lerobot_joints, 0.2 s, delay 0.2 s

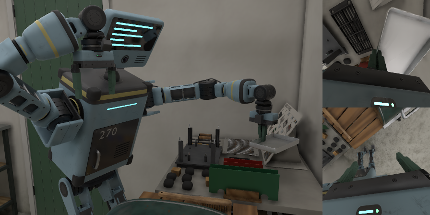R joints 158 54 -88 110 -47 115 -113, 325 -266 442, 0 0 -100, 0 -100 0, 110. L joints 121 45 -100 61 98 -91 92, 606 415 179, 0 0 -100, 98 -22 0, 2. Torso joints 452. Base. Camera 961 -747 532, -62 77 -18, 78 62 -2
{"right_j1.pos": 158.1, "right_j2.pos": 54.2, "right_j3.pos": -88.1, "right_j4.pos": 110.1, "right_j5.pos": -47.4, "right_j6.pos": 115.3, "right_j7.pos": -113.5, "right_grip.pos": 100, "left_j1.pos": 121.2, "left_j2.pos": 45.1, "left_j3.pos": -100.1, "left_j4.pos": 60.8, "left_j5.pos": 97.7, "left_j6.pos": -90.9, "left_j7.pos": 92.5, "left_grip.pos": 2, "t1.pos": 451.7, "forward.pos": 0.0, "left.pos": 0.0, "turn_left.pos": 0.0}

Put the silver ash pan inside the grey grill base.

{"right_j1.pos": 158.0, "right_j2.pos": 54.2, "right_j3.pos": -88.2, "right_j4.pos": 110.3, "right_j5.pos": -47.4, "right_j6.pos": 115.2, "right_j7.pos": -113.5, "right_grip.pos": 100, "left_j1.pos": 123.4, "left_j2.pos": 52.3, "left_j3.pos": -99.2, "left_j4.pos": 72.7, "left_j5.pos": 97.0, "left_j6.pos": -92.3, "left_j7.pos": 79.6, "left_grip.pos": 0, "t1.pos": 452.3, "forward.pos": -0.2, "left.pos": 0.1, "turn_left.pos": 0.0}
